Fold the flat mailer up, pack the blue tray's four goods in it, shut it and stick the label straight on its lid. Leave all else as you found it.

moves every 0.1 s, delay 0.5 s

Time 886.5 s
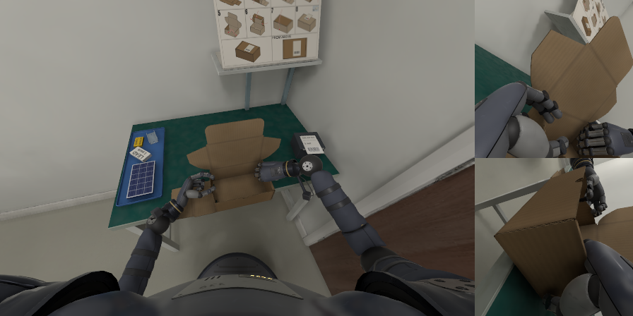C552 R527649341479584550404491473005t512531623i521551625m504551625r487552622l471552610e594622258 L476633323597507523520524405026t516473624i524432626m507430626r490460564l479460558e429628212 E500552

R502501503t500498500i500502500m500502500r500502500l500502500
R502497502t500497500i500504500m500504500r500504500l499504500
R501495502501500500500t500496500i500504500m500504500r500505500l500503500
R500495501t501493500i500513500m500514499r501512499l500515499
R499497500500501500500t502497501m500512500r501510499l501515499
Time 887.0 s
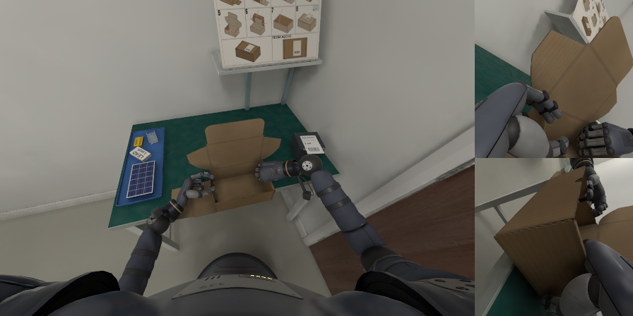C552 R527649340479585549404492473007t512530624i521551625m504551626r487552622l472552610e594622258 L476633323597507523520524405027t516473624i524432626m507431626r490460564l479460558e428628212 E500552

Rt503501501i500510501r500509499
R500500500500500500500r500505500
R500500500m500501500l500501500
hold
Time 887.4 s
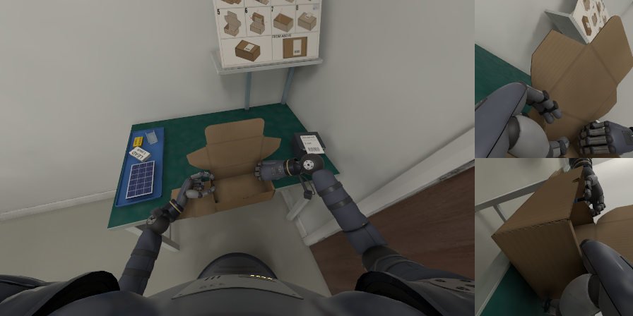C552 R527647340479584549404492473014t512526624i521555625m504556626r487556622l472556610e594621258 L476633323597507523520524405027t516473624i524432626m507431626r490460564l479460558e428628211 E500552

hold
hold
R499500499
hold
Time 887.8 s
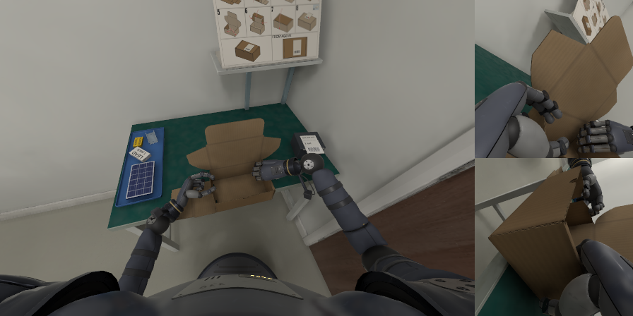C552 R528647340480585549404492474026t514526625i521567626m504567626r487567621l472570609e594621258 L476633323597507523520524405027t516473624i524432626m507431626r490460564l479460558e428628211 E500552

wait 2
R503486495495500498500t500498500i500502500m500502500r500502500l500501500 L506500502499499502500t499503501i500498500m499498500
R505470490489500496500 L512497503499499505500t499514502i500487501m499488501r500500501l500500501
R505457490488502497500e505490520 L509489501500499504500t499525501i500476501m499477501
R502455490489504498500l500501500 L502481498502500503500t500527499i500475499m500475499r500500501
R496464489489507499500 L494480493504501508500t500519498m500481498r500500501l500501501
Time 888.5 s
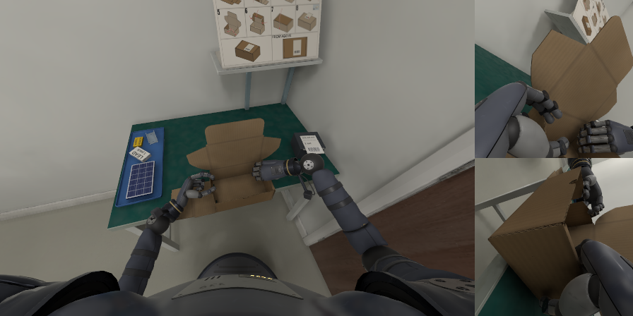C552 R527646340480585549404492474026t515526625i521567626m504567625r488568622l472570609e594621258 L476633323597507523520524405027t516473624i524432626m507431626r490460564l479460558e428628211 E500552

R490478490488509499500 L488483488507501514500t500509499i500493499
R485490491488511499500 L486487485508501517500m500497500
R484497492488512499500 L486490484508501517500
R483499492489511500500 L486492484508502517500m500501500
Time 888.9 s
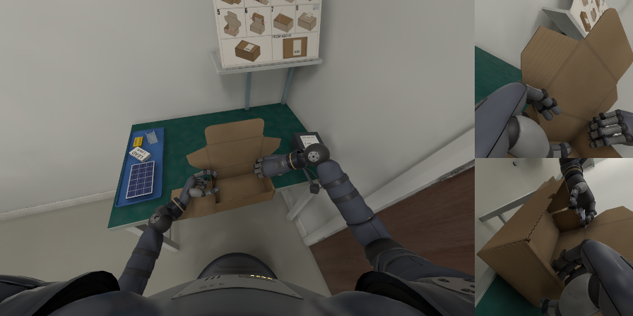C552 R529636336484590539403493476029t514524625i521569626m504569625r488570622l472571609e597618263 L479631323596512524520524405050t515485626i524420627m506420627r490460565l479460559e426628211 E500552

R484500492490511500500 L487493484508502517500m500501500
R483504492491510500500 L487495484508501517500
R484509493491509499500 L488498484508501517500
R486521494491509497500 L490502484507502517500
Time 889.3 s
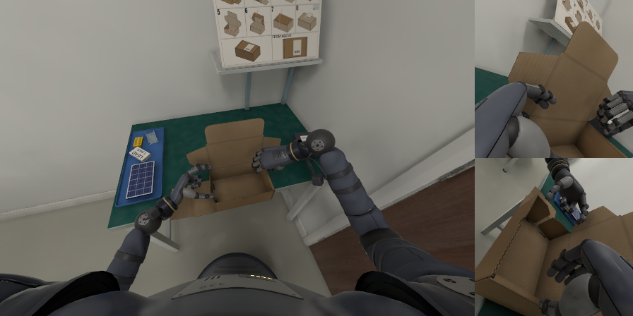C552 R526625332490596525401492490030t514524625i521569626m504569625r488570622l472572609e595617269 L475624319593527524514535407086t515504624i524403625m506402625r490460566l479461560e415623208 E500552

R489534495492510496500 L491505484507503517500
R494545497493510494500e489511485 L491510483507503517500
R498548499495509493500 L492514481507503517500
R499539500497507494500 L492517481508503517500
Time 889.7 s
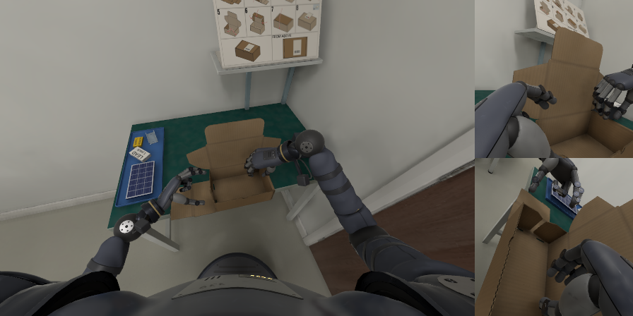C552 R519625328493599512401492508030t514524625i521569626m504569625r488570622l472572609e589619271 L469622312584547527501548412086t515504625i524403626m506403625r490460566l479461560e406616202 E500552

R500528500499505495500 L493519481508504517500
R500514500 L493520481508505516500
R501508499 L492521481509505516500
L491522482509506515500
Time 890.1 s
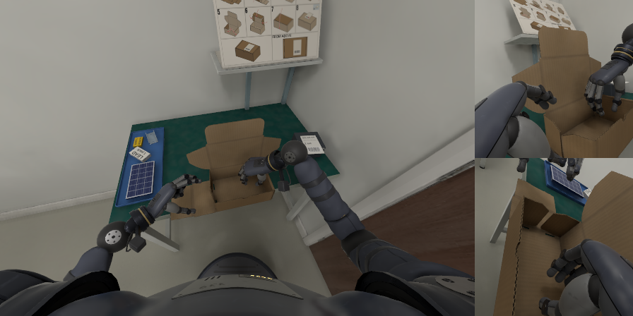C552 R515639325500600500403501523030t514524625i521569626m504569625r488570622l472572609e584622267 L464625305570564530485555418086t515504625i524403626m506403625r490460566l479461560e401609196 E500552

Ri500504501m500502501 L491522482510507514500
L491523484511509513500
Ri500505501m500503501 L490522487511510511500
Ri500505501 L493514493507507506500
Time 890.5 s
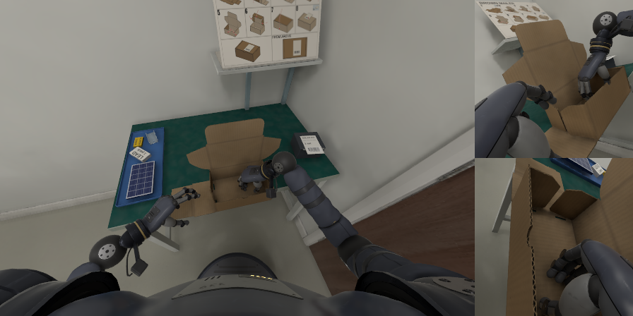C552 R514650326506600497405507530028t514524625i521567625m504568625r488570622l472572609e582624265 L460633297554576535466558426086t515504625i524403626m506403625r490460566l479461560e400603189 E500552

R502507499499500498500i500506501m500503501
L500501501
Rm500503501
Ri500506502m500503501 Lt501499500
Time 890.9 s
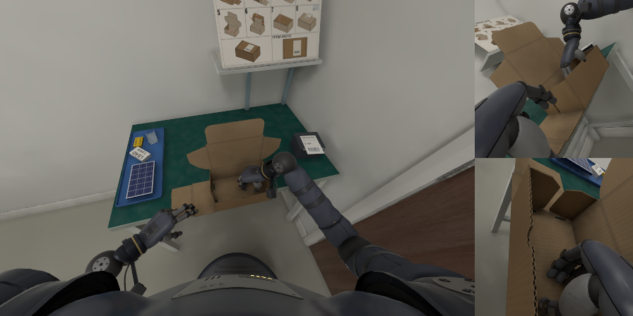C552 R514650326506600497405506530028t514524625i521567625m504568625r488570622l472572609e582624265 L456643289542580542446559440086t515504625i524403626m506403625r490460566l479461560e405600182 E500552

Lt517491501i500492498m500497500r500500501
Ri500507502m500503501 Lt546464495i501477491m500486499r499500517l500501504
Lt557437478i502466482m499464492r496474548l497492529
Lt538419459i503463475m498454482r492422547l487458544
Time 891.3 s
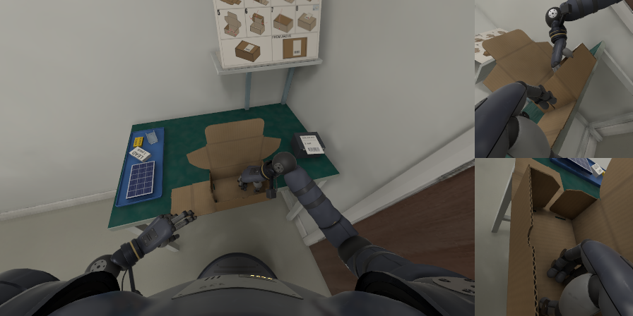C552 R514650325506600497405506531029t514524625i521568625m504569625r488570622l472572609e582624265 L454646287540580545440560447086t515504625i524403626m506403625r490460566l479461560e408601181 E500552

Ri501508502 Lt499424454i502475480m498461479r493402517l479426527
Lt482450467m499481487r496424488l482429502
Ri501509502 Lt485476483m500493494l493461489
Rm500502501 Lt495495498i500503504m500506505r500490492l500488492
Lt496507510i501514513m500552522r501521513l501504503
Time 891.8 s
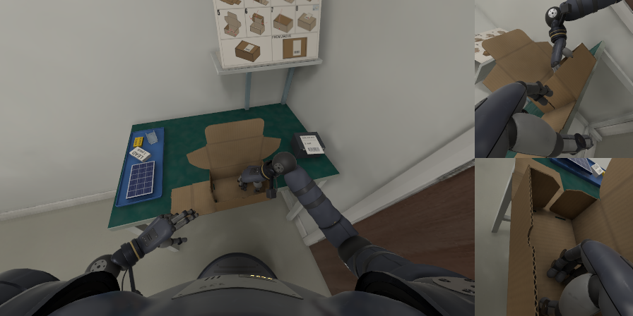C552 R514650325506600497405506531029t514524625i521568625m504569625r488570622l472572609e582624265 L454646287540580545440560447074t558474621i525382618m506387624r490459586l480462568e408601181 E500552

Lt488516517i502520517m501599501r505576512l507541512
Ri500510501 Lt478520516i503520515m501598459r507601475l516574490
Rm500501501 Lt477515510i501519511m500560442r506575441l517568461
Lt479505503m500516459l515535453
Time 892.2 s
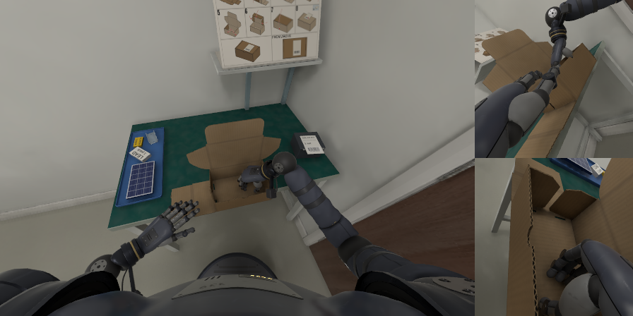C552 R514650326506600497405506531030t514524625i521568625m504570625r488570622l472572609e582624265 L454646287540580545440560447030t560399575i527358598m504350605r483362604l459387594e408600181 E500552

Ri500510501 Lt485506502i499508504l506506471
Lt489505500i500504501m500500493l500499491
Ri500510502 L499502502501501501500t495507496m500499495r500500498l500499495
Ri500510502m500500502 L491512506506504503500t500509499
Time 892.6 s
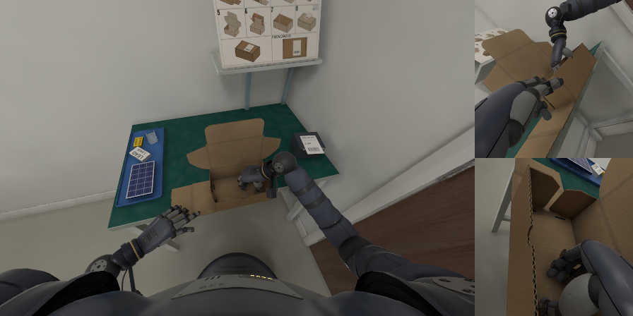C552 R514650326506600497405506531030t514524625i521568625m504570625r488570622l472572609e582624265 L454646287540580545440560447000t554415592i529376614m505445609r487433615l463428605e408600181 E500552

L483522511511507504500t499504499l500500498
Rm500500501 L480526511514508502500t499503500
L482527507515506499500
L486529500512501495500
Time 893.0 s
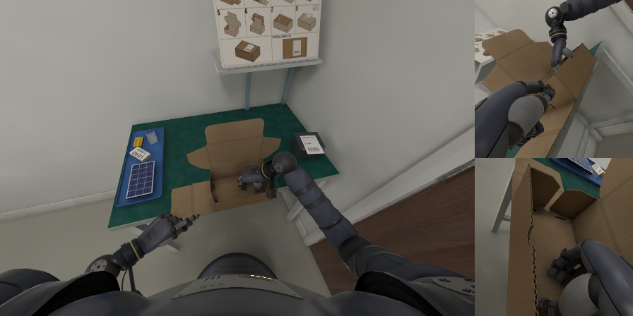C552 R514650326506600497405506531030t514524625i521569625m504570625r488570622l472572609e582624265 L454646287540580545440560447000t533411596i529389621m505461568r490463559l478463558e408600181 E500552

L490532496510497491500
L494533499508492490500
L497530507506488490500
L499520517505487489500e525518517
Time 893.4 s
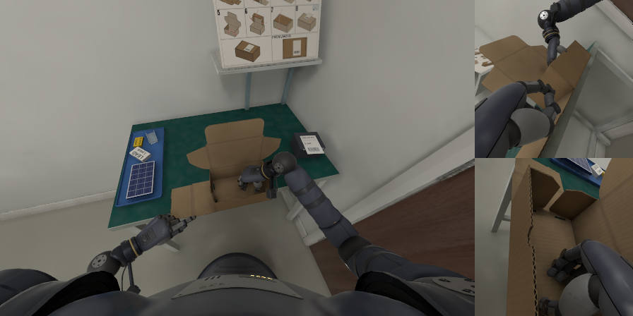C552 R514650326506600498405506531030t514524625i521569626m504570626r488570622l472572609e582624265 L448654291541574553433564462000t533420594i529390621m505460564r490463559l478462555e412607185 E500552

L500506523505488489500
Rm500499500 L502487518505495490500
Ri501509501 L505471511505503491500
L505463511503508493500i500501501
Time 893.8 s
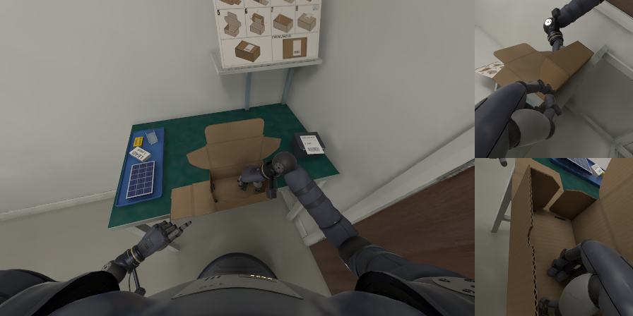C552 R514650326506600498405506531030t514524625i521570626m504570626r488570622l472572609e582624265 L444666291546559566443577471000t532422594i529390621m505460564r490463558l478462555e424617190 E500552

L504460516500511495500e476497505
L507460519498515498500i499499500e466496509
L511461517497516500500i499497499e465496513
L514464516497516502500i500496499e466496516
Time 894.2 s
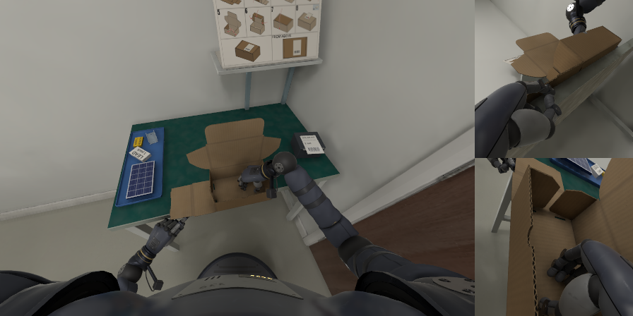C552 R514650325506600497405506531030t514524625i521570626m504570626r488570622l472572609e582624265 L444668298545546577461587471000t532422594i529391621m505460564r490463558l478462555e433623197 E500552

L517467516496515504500i500495498
Ri500508501 L519470516496514506500
L518474515497512507500i500496498
L511484509499507505500
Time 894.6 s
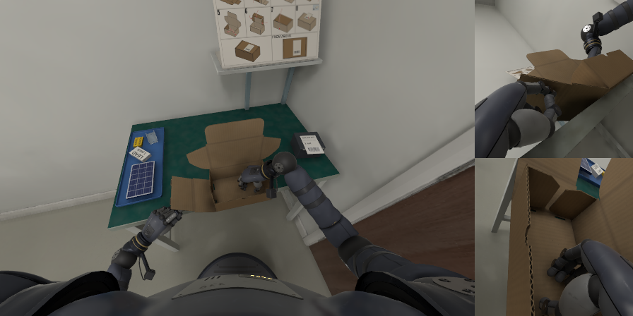C552 R514650326506600497405506531030t514524625i521570625m504569625r488570622l472572609e582624265 L447652304559541569464591478000t532422594i529394623m505460564r490463558l478462555e424622199 E500552

hold
hold
Rm500501500 Li501500500
hold
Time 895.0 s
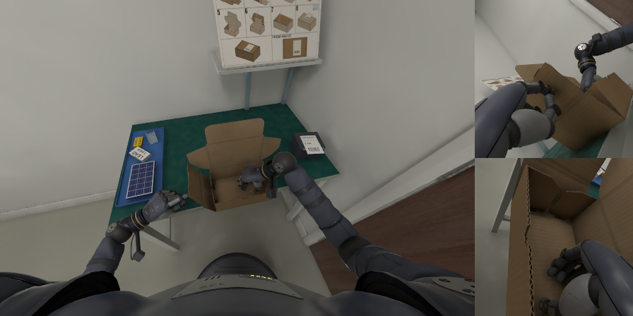C552 R514650326506600497405506531030t514524625i521570625m504569625r488570622l472572609e582624265 L454637310571548552454587483000t532422594i528390621m505460564r490463558l478462555e410620207 E500552

Ri501508502
L500501502i501501501
L500501503
hold
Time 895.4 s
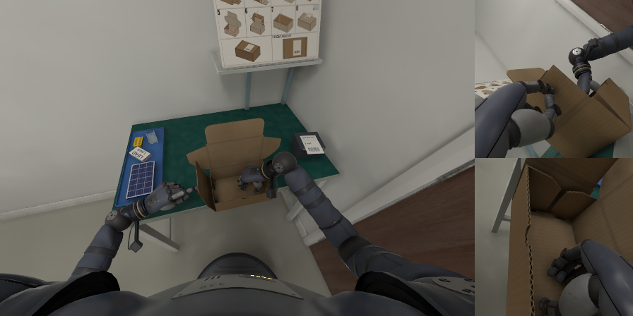C552 R514650326506600497405506531030t514524625i521570625m504569625r488570622l472572609e582624265 L457633311572552547449585485000t532422594i528388620m505460564r490463558l478462555e405619211 E500552

Ri500507502
Li499501500
hold
Lt500502502m500500501
Lt499515515i497501501m500502512r500502504l501501501
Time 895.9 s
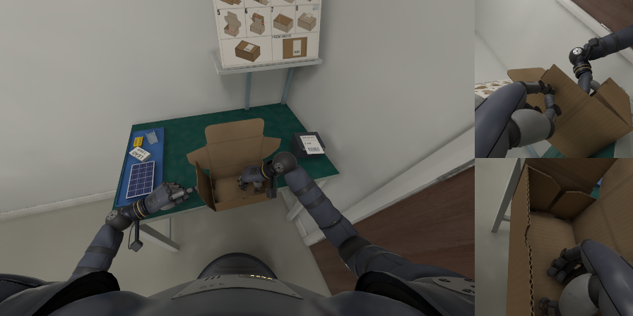C552 R514650326506600497405506531030t514524625i521570625m504570625r488570622l472572609e582624265 L457633312572551547449585485000t532422594i530389621m505460564r490463558l478462555e405620211 E500552

Lt494547531i496502502m500490541r499501529l502504514
Lt488574528i496506503m499459557r498473558l500494540
Ri501508501 Lt486569515i496504502m499435547r496440558l495460552
Lt487549500i497502501m499443522r498431534l491431533
Lt492525496i497500500m499470504l496443510
Li497499500m500489499r500479498l497468493
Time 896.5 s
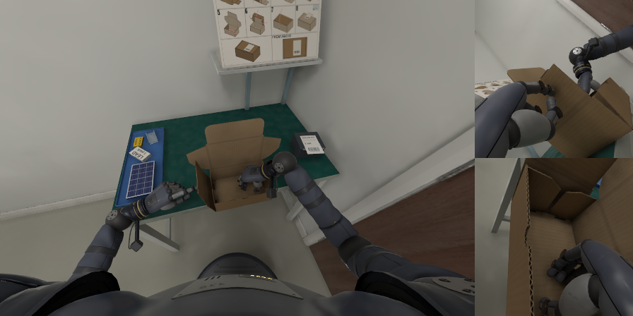C552 R514650326506600497405506531030t514524625i521569626m504570625r488570622l472572609e582624265 L457633312572551547449585485000t532429603i527390622m505462571r490464561l478463556e405620212 E500552

Lr500493498l500489495
Li498499500
Ll500498499
Ri500507501 Lt500498501i500503501m500501500r500501500
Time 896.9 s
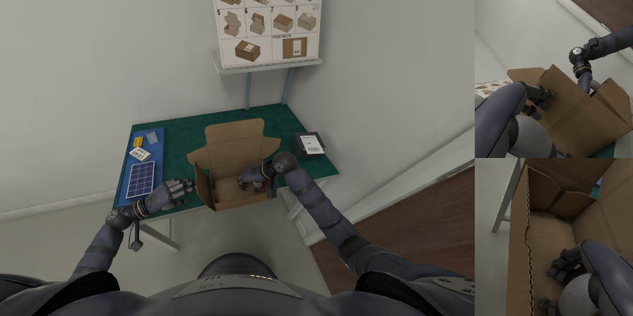C552 R514650326506600497405506531030t514524625i521569626m504570625r488570622l472572609e582624265 L457633312572551547449585485093t517505625i523395624m504400626r487405624l473415609e405620211 E500552

L505495504499502503500t500492501i501505501m500505500r500505500l500503502
L513486508499506508500i501505501r500505500
Ri500507501 L521483512500507510500t500493501i501502500m500505500r500505500
L527485515501505511500i501498499m500505500r500505500l500503502e481495529
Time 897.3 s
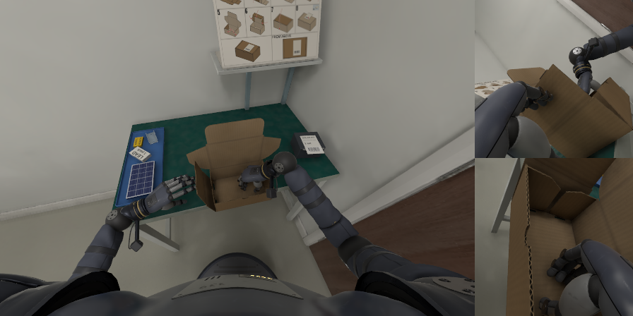C552 R514650326506600497405506531030t514524625i521569626m504570625r488570622l472572609e582624265 L457633312572551547449585485096t515512623i520394624m504394625r487393621l472396602e405620211 E500552

L527489517502503512500l500503502e484495530
L522493517503501512500i500495498r500502500e487495529
Ri501507501 L517496516504500512500i500495498
L514500514504500513500t500502499i500493498m500501500
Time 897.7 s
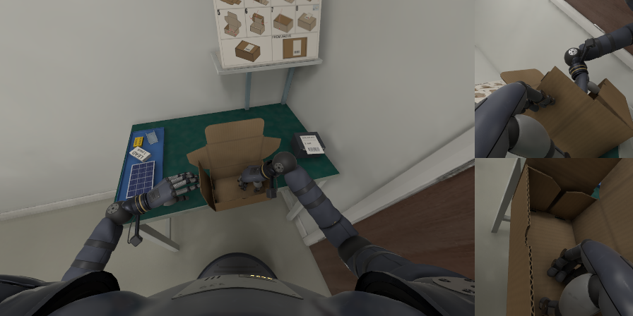C552 R514650326506600497405506531030t514524625i521569625m504570625r488570622l472572609e582624265 L460630314570557543442580488090t515506624i520404627m504399625r487398621l472398604e402619215 E500552

Rm500499500 L513503514504500513500t500492501i500499499m500503500
L512506514504500512500t501480502i500505501m500506500
L511508513503500511500t501475501i500509501m500507500
L509511512503499511500t501482500m500504500
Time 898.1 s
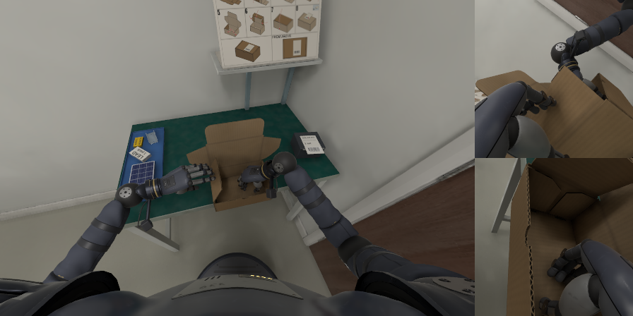C552 R514650326506600497405506531030t514524625i521569625m504570625r488570622l472572609e582624265 L470626321560567542428569492083t515502625i521405627m504403625r487402621l472403606e395616227 E500552

L506509509502499508500t499517498i500491497m500494500
Ri500506502m500500501 L503505505t499523498i500487496
Lt499523498i500485495
Lt500508499i501489495
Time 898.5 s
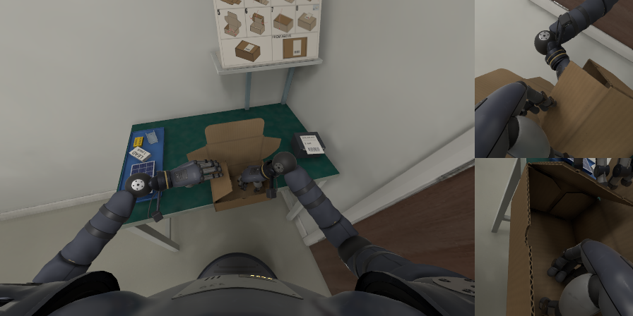C552 R514650326506600497405506531030t514524625i521570625m504569625r488570622l472572609e582624265 L475627326548575546417555497069t515491626i521408628m504407625r487402621l472403606e392615238 E500552

Li501488493
Li502492494
Rm500501500 Li501496497
hold
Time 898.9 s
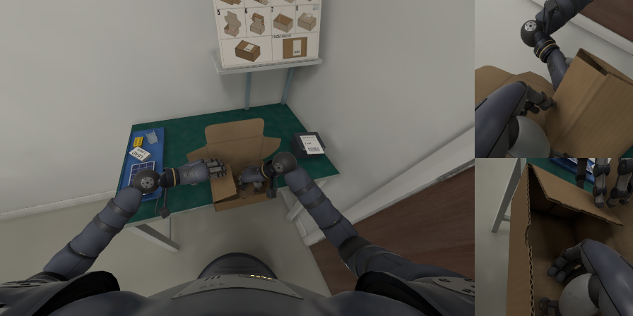C552 R514650326506600497405506531030t514524625i521569625m504569625r488570622l472572609e582624265 L477630329540578549412547497079t515499625i520407628m504403625r487402621l472403606e393615243 E500552

Rm500502500 L501501501500500502500t500496500i500519504m500505500r500505500l500505502
L502502502500500504500i499520505
L503503503500500505500i500518504m500505500r500505500l500505502
L503503503500499504500t500497500i500511502m500505500r500505500l500506501
